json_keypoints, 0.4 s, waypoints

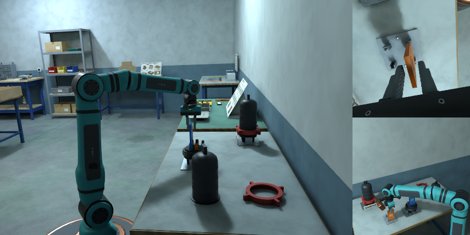R 567 277 124, 0 0 -100, -98 19 0, 26. Camera 412 -1290 569, 5 97 -24, 100 -6 -4
{"arm": {"points": [566.6, 276.9, 244.4, 589.4, 272.2, 124.4, 543.9, 281.0, 124.4]}}

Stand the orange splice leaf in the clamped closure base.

{"arm": {"points": [566.7, 276.7, 238.7, 589.6, 272.3, 118.8, 544.2, 281.0, 118.7]}}
